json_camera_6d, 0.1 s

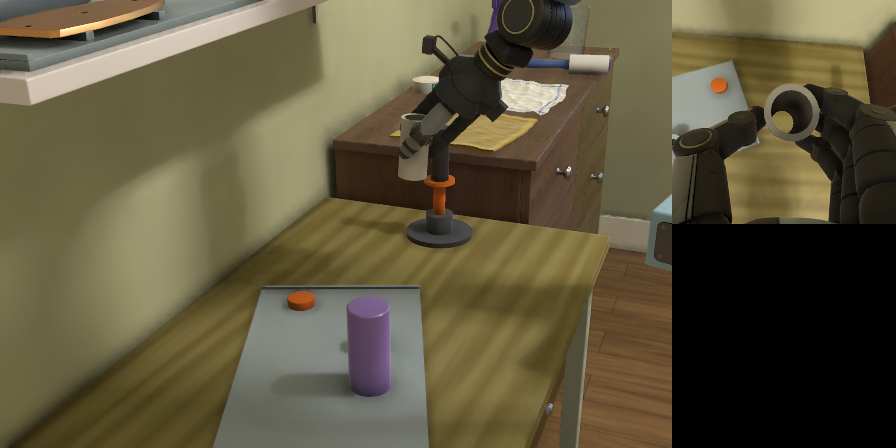R 133 -136 1378, -55 57 60, 44 -41 80, 40, tips 0 -30 175, 30 25 177, 0 33 178, -30 24 177. Camera 675, -4 -92 -39
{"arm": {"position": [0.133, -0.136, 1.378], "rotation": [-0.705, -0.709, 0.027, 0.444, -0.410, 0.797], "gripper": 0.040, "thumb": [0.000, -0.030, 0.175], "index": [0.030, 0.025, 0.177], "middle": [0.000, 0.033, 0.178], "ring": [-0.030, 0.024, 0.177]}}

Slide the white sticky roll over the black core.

{"arm": {"position": [0.151, -0.175, 1.414], "rotation": [-0.687, -0.725, 0.059, 0.491, -0.402, 0.773], "gripper": 0.025, "thumb": [0.000, -0.021, 0.172], "index": [0.030, 0.024, 0.176], "middle": [0.000, 0.021, 0.175], "ring": [-0.030, 0.024, 0.176]}}
